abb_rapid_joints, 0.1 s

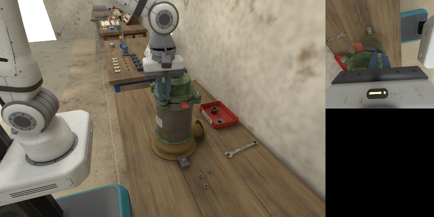R joints 8 3 118 0 58 86, 452 -57 296, 0 1 -100, -100 9 0, 12. Torso joints 434. Base. Camera 328 -515 582, 21 79 -58, 96 -26 -2
MoveAbsJ [8.5,3.4,118.3,0.3,58.3,86.3], vmax, fine, tool0;
g_MoveTo 12.0;
Set_torso [434.4];
Set_base [0.0,0.0,0.0];

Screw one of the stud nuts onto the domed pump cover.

MoveAbsJ [8.3,3.3,118.4,0.3,58.1,117.4], vmax, fine, tool0;
g_MoveTo 0.0;
Set_base [-0.1,0.0,0.0];
